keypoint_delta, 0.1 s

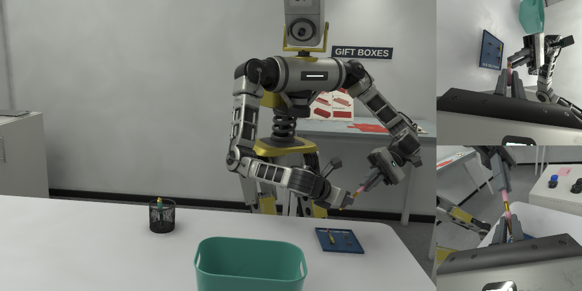R 387 415 1043, 77 41 48, 53 0 -85, 11. L 454 383 1082, -73 50 -46, -61 -78 14, 10. Base. Camera 528, 1 25 97, 100 -3 0

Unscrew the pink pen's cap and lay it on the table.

R481513489504502490493502508 L500500500506508498494493501
